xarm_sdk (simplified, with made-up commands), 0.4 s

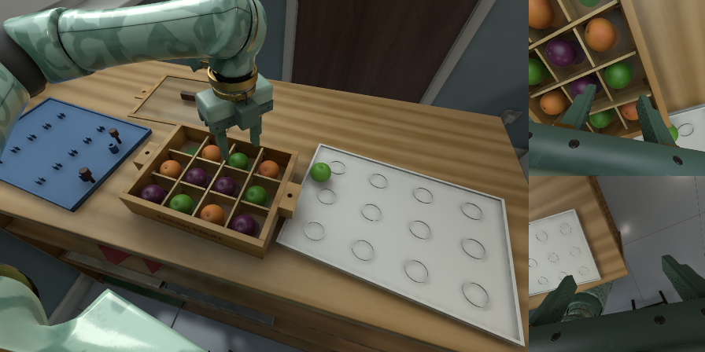R 542 -384 304, 0 0 -100, 0 -100 0, 110. L 467 220 99, 0 1 -100, 86 -51 0, 53. Base. Head 26 52. Camera 188 33 441, 55 27 -79, 44 -90 0
right.set_servo_cartesian([541.7, -383.7, 303.6, 179.9, 0.0, 0.0])
right.set_gripper_position(850)
left.set_servo_cartesian([467.5, 219.9, 98.9, -179.8, -0.2, 59.2])
left.set_gripper_position(412)
base.move(0.0, 0.0, 0.0)
head.move(26.1, 52.5)

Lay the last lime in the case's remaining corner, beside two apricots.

right.set_servo_cartesian([542.2, -384.5, 302.7, 180.0, 0.0, 0.0])
left.set_servo_cartesian([509.2, 126.4, 90.6, -179.9, 0.1, 59.3])
base.move(0.1, 0.0, 0.0)
